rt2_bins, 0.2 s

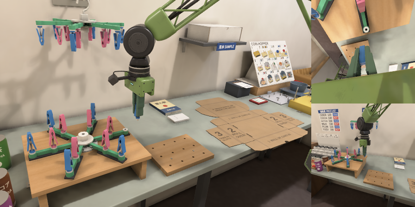R 863 49 162, -1 0 -100, 63 -77 0, 12. Base. Camera 751 712 497, 8 -92 -40, -99 -11 7

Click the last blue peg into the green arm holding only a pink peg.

0 151 133 128 128 128 128 255 128 128 128
